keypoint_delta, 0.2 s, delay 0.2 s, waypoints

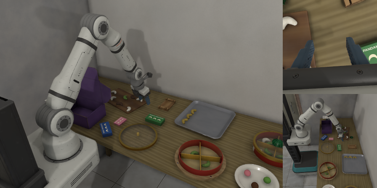R -13 757 1208, 21 94 27, 68 6 -73, 57. Base. Camera 835, -2 51 86, 100 4 0

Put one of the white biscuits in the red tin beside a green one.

R428509588482498502486506506 B500500500
